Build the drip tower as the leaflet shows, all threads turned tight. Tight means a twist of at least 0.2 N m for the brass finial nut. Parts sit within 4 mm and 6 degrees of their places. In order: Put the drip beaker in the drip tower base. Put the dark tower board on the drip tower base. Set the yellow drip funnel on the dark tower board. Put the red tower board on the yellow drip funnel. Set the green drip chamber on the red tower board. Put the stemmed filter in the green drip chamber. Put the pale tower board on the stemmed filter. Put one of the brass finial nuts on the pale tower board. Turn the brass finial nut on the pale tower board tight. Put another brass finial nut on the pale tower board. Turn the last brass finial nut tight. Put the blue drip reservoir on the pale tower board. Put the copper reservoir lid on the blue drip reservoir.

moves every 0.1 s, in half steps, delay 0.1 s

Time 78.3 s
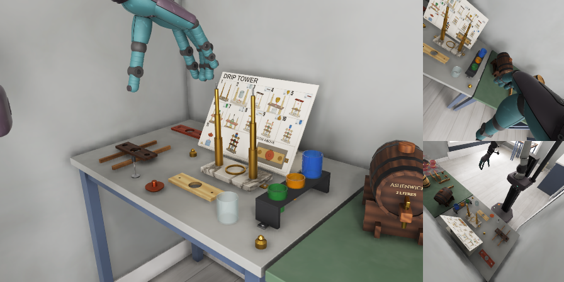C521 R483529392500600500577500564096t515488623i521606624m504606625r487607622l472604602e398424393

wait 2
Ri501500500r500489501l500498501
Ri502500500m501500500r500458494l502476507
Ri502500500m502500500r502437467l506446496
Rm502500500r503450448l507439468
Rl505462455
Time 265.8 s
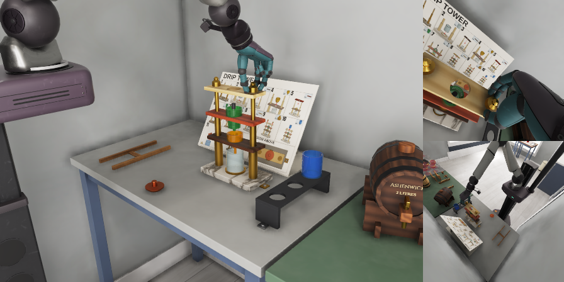C521 R527560505500600499570501571031t515524624i524569625m506570625r490540566l479539560e461443447

hold
hold
hold
hold
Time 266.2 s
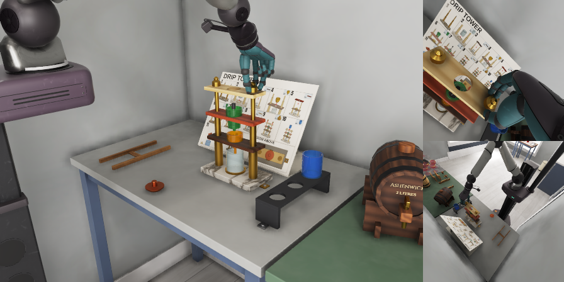C521 R527560505501600500559500581031t515524624i524570625m506570625r490540566l479539560e465451433

Rt500504500i500495500m501495500
hold
Rt500504500i500495500m500495500
R497498499t500504500i500495500m500495500
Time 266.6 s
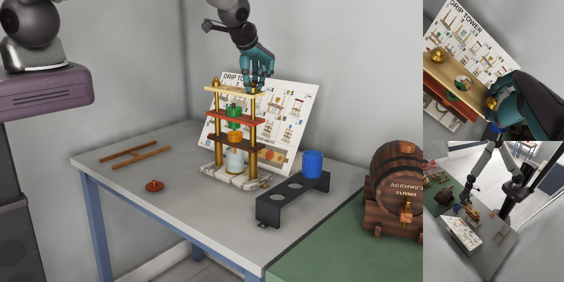C521 R527560505500600500559500581024t515527624i524566625m507566625r490540566l479539560e465451433

Rt500502500i499499500m500498500
Rt501514496i499494498m500493497r500500498l500501498
Rt502526491i498488496m499488494r500500497l501500497
Rt503531488i498486495m499485493l501500497
Rt503530488i498486495r500500497l501501497
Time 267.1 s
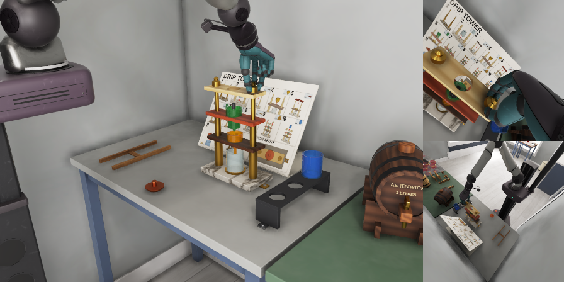C521 R527560505500600500559500581019t516529624i524563625m506563625r490540564l479539558e465451433

R497498499500502500500t503531488i498484495m499484493r500500497l501501497
R498498501500506500500t503528489i498486495m499485494
R498498501500512500500t501521493i498490497m500489496r500501497l500500498
R497498499500524500500t501518494i498491497m500491496l500500498
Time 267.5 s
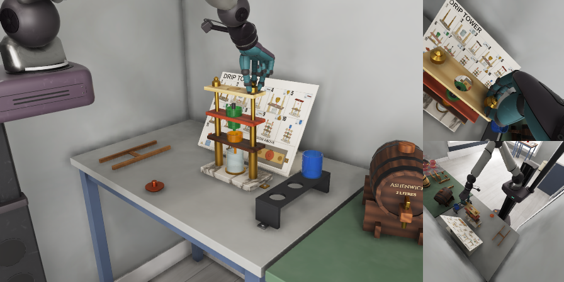C521 R527560505500600500560500580017t515530624i525562625m505563625r490540561l479540555e465451433

R497500499500542500500t501517495i498493498m500491497r500501497l500500498
R497500499500556500500t502515496m500492497l500501498
R497500499500564500500r500501498
R497500499500564500500t503518494m500491496
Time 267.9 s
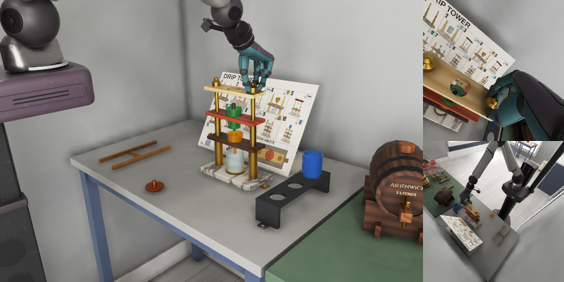C521 R527560505500600500575500566019t514529624i524562625m506563625r490541558l479540552e462444446

R496500498499564498500t503521493i498491497m499489496r500501499l500501499
R496498498499564498500t504523492i498490497m499488495r499501499
R498498497497564499500t504524492i498489497
R498498497498564501500i498488496m500487495r500501499
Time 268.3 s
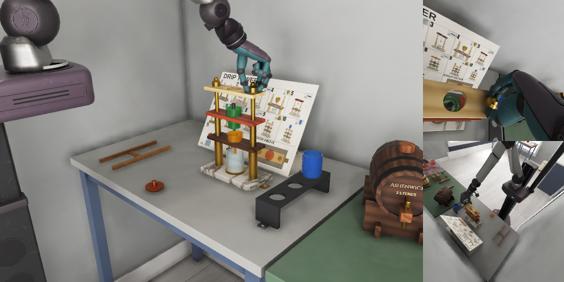C521 R527560505500600501594500534018t514530624i523562625m506563625r490542556l478542551e453437474

R498498497498564501500
R499498498499566498500
R499500498497576499500t502521493i498489496m500488495e423572662
R498498497497594499500
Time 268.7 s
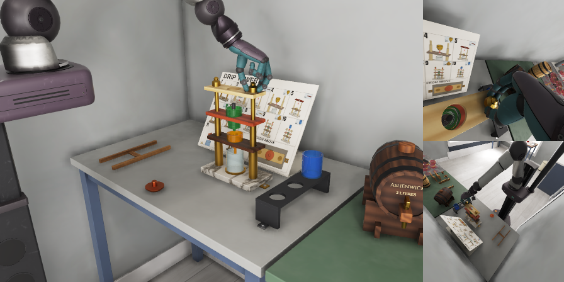C521 R527560505499600501600501496018t516530624i523563625m506563625r490543556l478542551e441441501

R499498498497612499500t502519494i499490497m500490496
R499496498499626498500
R499496498499634498500t501516495i499492497m499492496
R499496498499638498500t501515495
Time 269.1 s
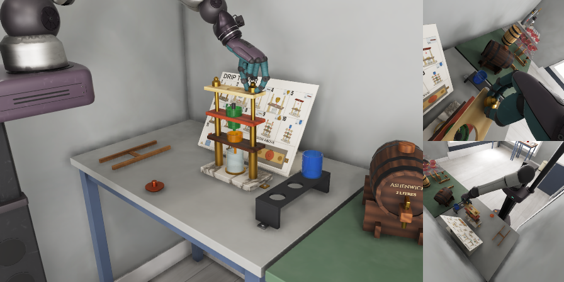C521 R527560505499600500579501439018t516530624i524563625m506563626r490543556l478542551e429461527

R499498498498632501500t502516495i498491497m500490496
R498498497498612501500t502519493i498489496m500488495
R498496497501586502500t503525491i498486496m500485494
R498496497501550502500
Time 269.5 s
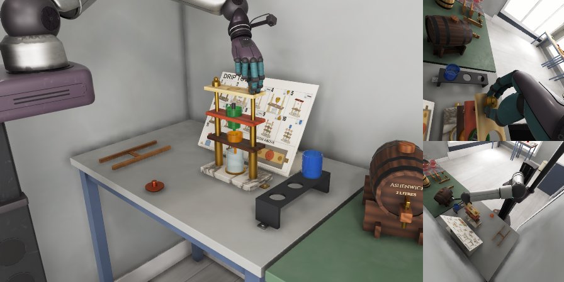C521 R527560505501600500514500401018t515530624i524563625m507564626r490543556l478542551e436480535

Ri497486495
Rt503523492i497488496m499486494
Rt503521493i497489496m499487495
Rt503519493m499488495
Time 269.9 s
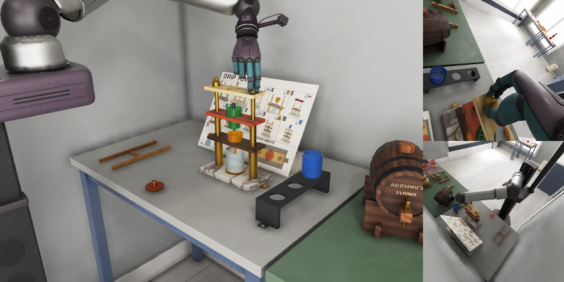C521 R527560505500600500492500400018t515530624i524563625m507564626r490543556l478542551e441483533

Rt501513496i499493498m499492497
R499496498500496500500t500503499i500498499m500498499
R499496498500492500500t499499500i500501500m500502500
R499498498502490499500t499497500i500503500m500503500
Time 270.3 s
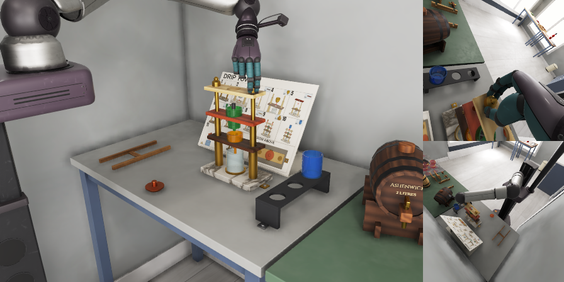C521 R527560505500600500492500400019t516529624i525564626m507564626r490543556l478542551e441483533

R498498497502484499500t499494500i500506500m500506500r500500501l500500501
R498498497500466500500i499506499m500505499r500498504l500498504
R500500496500442500500t500497500i499504499m500503499r500497505l500499503
R499500498500408500500i499501500r500498506l501498505
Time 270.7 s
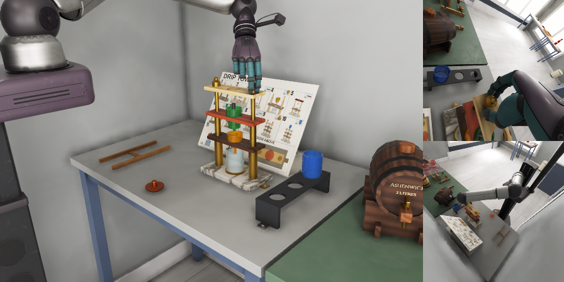C521 R527559505500600500502500400031t515524624i524569625m507570626r490542557l478541552e439481534

R500498496500384500500m499499500l500500503
R498498497500368500500l500500503
R498498497500366500500i500499500r500500502l500500502
R498502497500372500500r500500502
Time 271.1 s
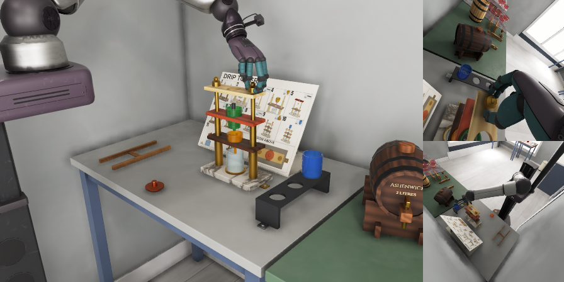C521 R527559505499600500560501420032t515523624i523571625m506570625r490540563l478540557e429469532

R500502496499380498500r500500502
R498498497501396497500r500500502l501500501
R498498501502414499500
R498498501502428499500
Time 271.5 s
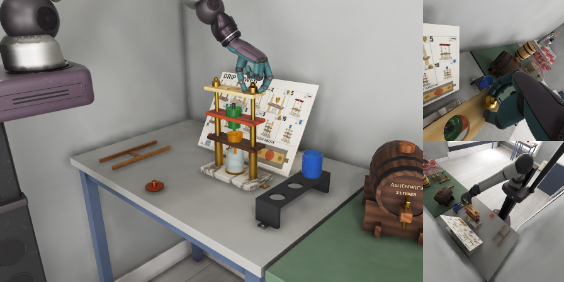C521 R527560504499600499598501479032t515523624i523570625m506570625r490540565l478540558e436447511

R500498500502434499500i501500500l500499501
R499498498502436499500
R497498499503436501500
R499498498503444501500t500501500
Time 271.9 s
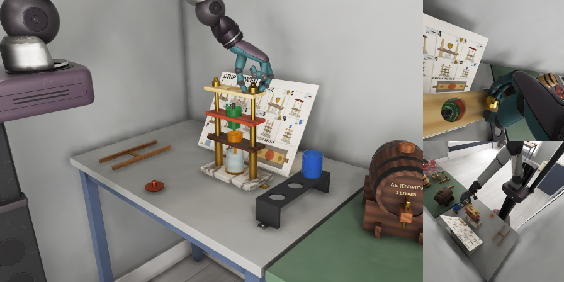C521 R527560505500600499598500521031t515523624i524570625m506570625r490540566l479539560e448438485

R501496497502464499500
hold
hold
hold
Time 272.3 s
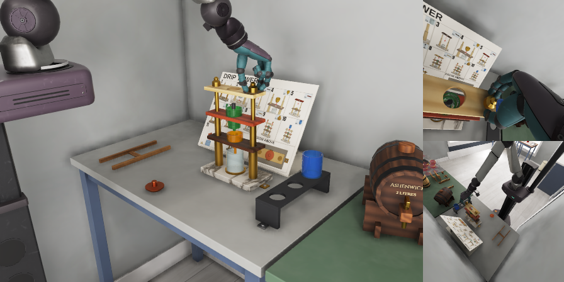C521 R527559505501600500590500545031t515524624i524570625m506570625r490540566l479539560e455438466

hold
hold
hold
hold
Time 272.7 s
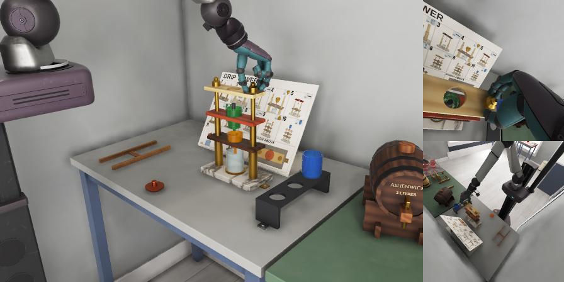C521 R527559505500600500590500545031t515524624i524570625m506570625r490540566l479539560e456438465

hold
Rt500504500i500496500m500495500
hold
Rt500504500i500496500m500495500
Rt500503500i500496500m500495500
Rt500499500i500496500
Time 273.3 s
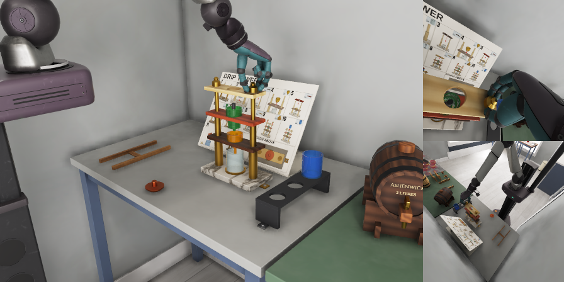C521 R527560505500600500590500544023t515527624i524566625m506565625r490540566l479539560e456438465

R499500498t500504499i499499500m500498499
Rt501519495i498493498m500492496r500501498l500501498
Rt503532488i498487495m500486493r500500497l501500497
Rt504536484i498484494m499484492l501500497
R499498498500502500500t503531488i498485495m499484494r500500497l501501497
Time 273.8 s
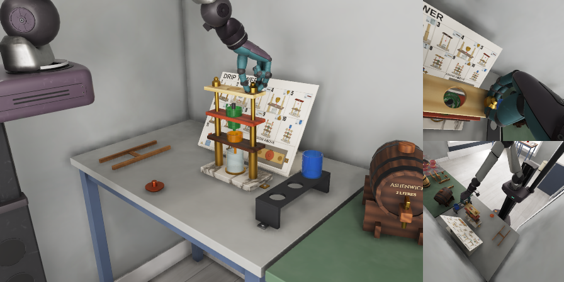C521 R527560505500600500590500544018t515530624i524563625m506563625r490541564l479539558e456438465

R499498498500506500500t502525491i498488496m499487495r500500497l501500497
R499498498500512500500r500500497l500500498
R499500498500522500500t502520493i498491497m500490496r500500497l500500498
R499500498500538500500t501517495i498492498m501491497l500500498
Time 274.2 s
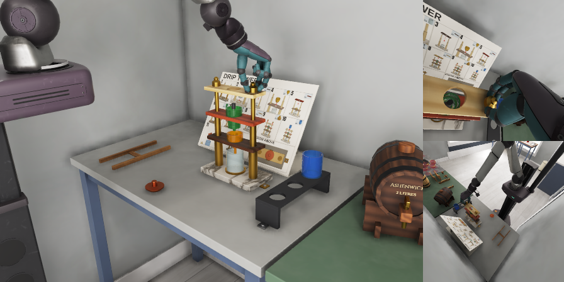C521 R527560505500600500591500542018t515530624i524563625m505562625r491540561l479539555e455438468

R499500498500552500500t501516495i498493498m501492497r500501497l500501498
R499500498500562500500t501518495i498492498l500501498
R499500498500566500500t502519494m499490496
R499500498500568500500t502521493i499491497m499489495r499501499l500501499
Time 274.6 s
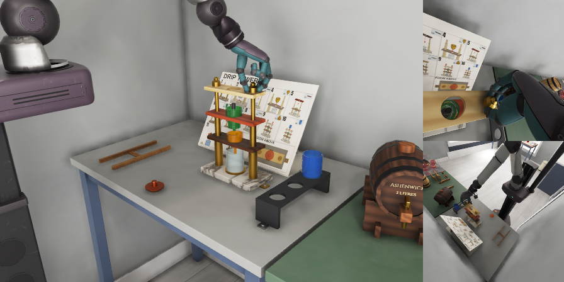C521 R527560505500600500599500517019t515529624i524563625m507563625r491541557l479540552e448438487

R499500498500572500500e427564650
R500500496498592501500r499501499
R500498496497614499500t502523492i498490497r500502499e426626660
R499496498497632499500
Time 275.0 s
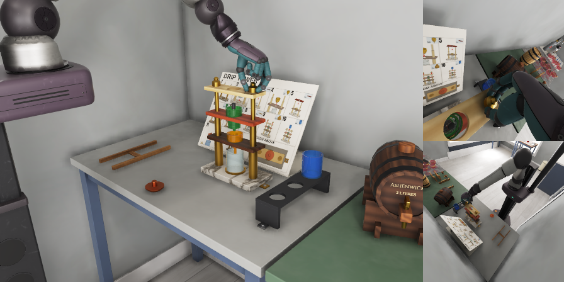C521 R527560505499600501596501473018t515529624i524563625m506562625r490542557l478541551e436447513

R499496498496638498500t502524492
R501498497499640498500t502524491m500489495
R501498497499640498500t503523492
R501498497500642500500
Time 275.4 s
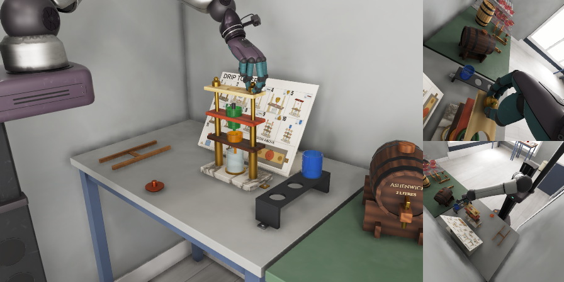C521 R527560505500600501549500413018t514530624i524563625m506563625r490543556l478541551e430471533

R501498497499638503500
R500498496499620503500t503521493i498491497
R500498496501596502500
R498498497501560502500
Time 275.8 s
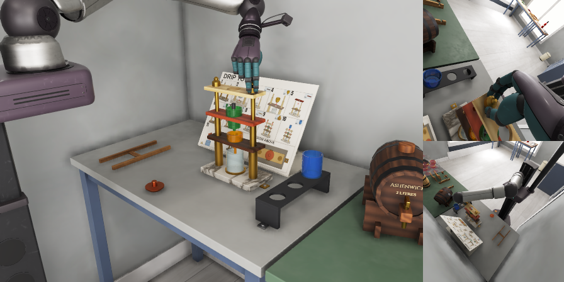C521 R527560505501600500471500404018t514530624i524563625m506563625r490543556l478541551e447484530

R498498497501530502500
R498498497501510502500t504519494i499492497m499490496
Rt503515496i499494498m499492497
hold
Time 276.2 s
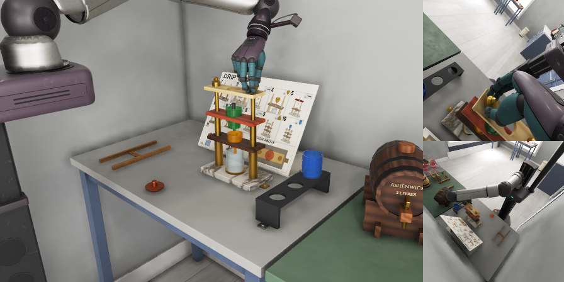C521 R527560505500600499447500415018t515530624i524563625m506563625r490543556l478541551e454486527

Rt502516495i498493498m500492497
hold
Rt501509498i499496499m500495499
R499498498500496500500t500501500i500499500m500499500
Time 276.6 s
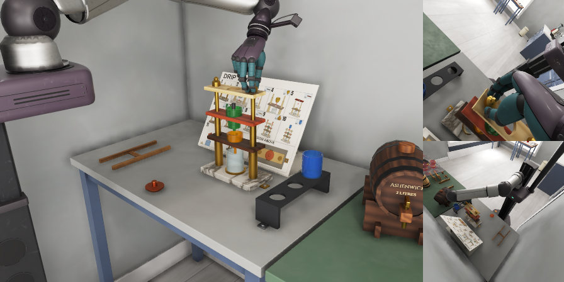C521 R527560505500600500447500415019t515529624i523563625m506563625r490543556l478541551e454486527

R499498498500492500500t500498500i501502500m500502500
R499498498500490500500t500496500i500504500m500504500
R499498498502480499500t500495500i500506500m500506500r500499502l500499501
R499498498502458499500i500504500r500497503l500499503
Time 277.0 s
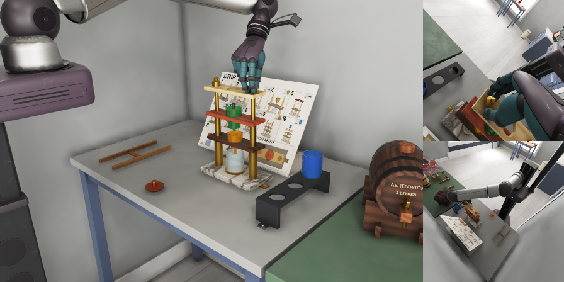C521 R527560505500600500450500413025t515526625i524566625m506566626r490543556l478541551e453486527

R499498498500428500500t500498500i500502500r500498506l500499503e436480533
R499498498500396500500r500500505l501499505
R498498497500376500500t500501500r500500503
R498498497499364498500r500500502l500500503
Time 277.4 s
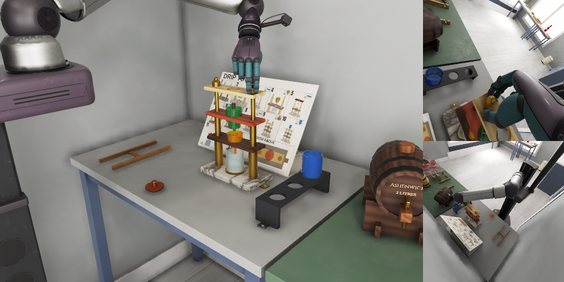C521 R527560505500600501493501400031t515523625i524570625m506570626r490541562l479540556e444482531

R498498497499360498500r500500502l500500502
R498500497499360498500r500500502l500500502
R498500497499362498500r500500502
R498502497499368498500
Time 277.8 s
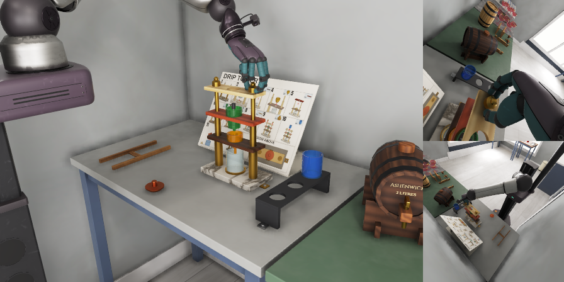C521 R527560505499600501568501427031t515524625i524570625m506570626r490541564l478539559e430467531

R498500497499378498500r500499501
R499498498501398497500m501501500
R498500501502416499500
R498500501502428499500
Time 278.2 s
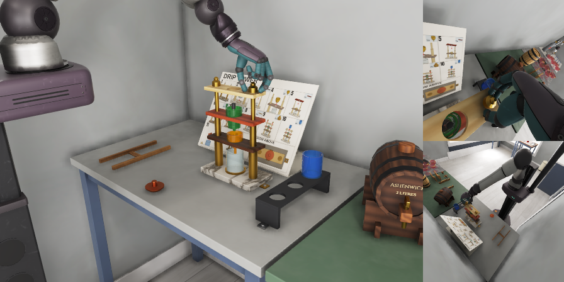C521 R527560504499600499599501487030t516524625i524570625m506570625r490540566l478540559e437446510

R499500498502434499500t499499500
R499500498502436499500
R499500498503438501500t498498500
R501498497503444501500
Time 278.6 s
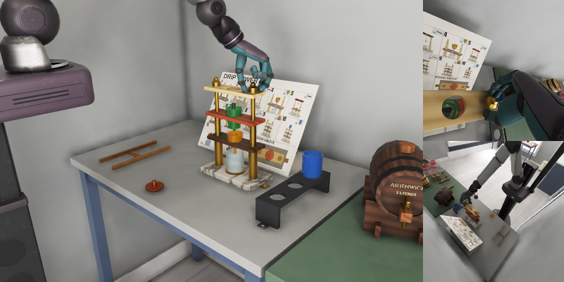C521 R527560505500600499596500527030t516525624i524570625m507570625r490540566l478540559e449438484

R501498494503462501500
Rt498499500
R499498498t499500500
R497498499500500500500t501500500
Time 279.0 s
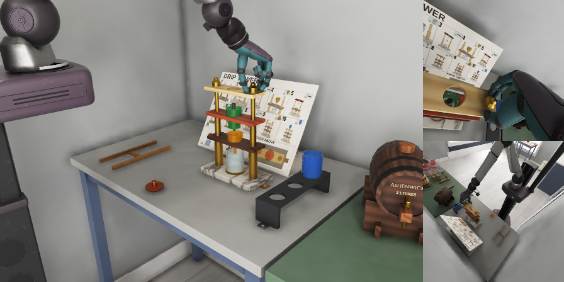C521 R527560505500600500588500547032t514523624i524570625m507570625r490540566l478540559e456438463

R497498499
hold
hold
Rt500505500i500495500m500495500
hold
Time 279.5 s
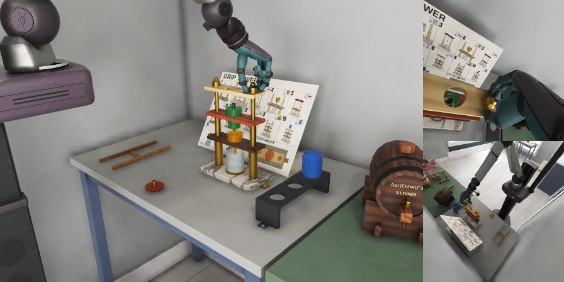C521 R527559505500600500588500547032t515523624i524570625m507570625r490540566l478540559e456438463

Rt500505500i500495500m500495500
Rt500505500i500495500m500495500
Rt500509498i499496499m499496499
Rt502523492i498490496m499490495r500500498l500500498
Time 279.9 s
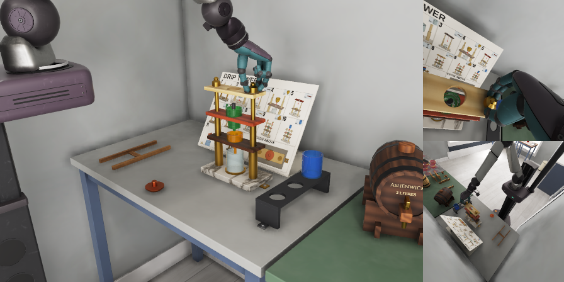C521 R527559505500600500589500547021t515528625i524564626m507564626r490540566l478540559e456438463

Rt504533486i497485494m499485493r500500497
R499498498500502500500t503530487m499487494r500500497l501501497
R500498500500506500500t503531487i498484495m499485494r500500497
R500498500500512500500r500500497l501501498
